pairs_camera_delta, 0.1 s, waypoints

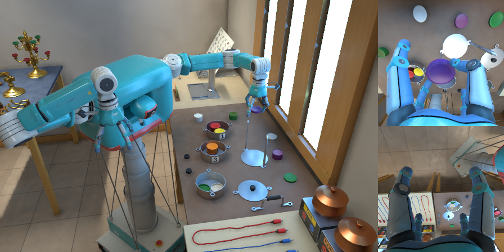R -247 44 1055, 3 84 54, 64 -43 64, 126, tips 0 -73 123, 72 0 123, 0 72 123, -72 0 123. L 318 -83 1488, 3 84 54, 77 32 -55, 51, tips 0 31 123, 76 0 122, 0 -34 122, -76 0 122. Base. Camera 1761, -3 -84 -54

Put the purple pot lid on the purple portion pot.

R: position x=+2 y=+1 z=-2 rotation rx=-0.1 ry=-0.2 rz=+0.1 | L: position x=+0 y=+0 z=+1 rotation rx=+0.0 ry=+0.0 rz=-0.1 grip=-14 thumb thumb_x=+0 thumb_y=-14 thumb_z=-4 index index_x=+0 index_y=+0 index_z=+0 middle middle_x=+0 middle_y=+19 middle_z=-6 ring ring_x=+0 ring_y=+0 ring_z=+0 | base forward=+40 left=+3 turn_left=-4.7
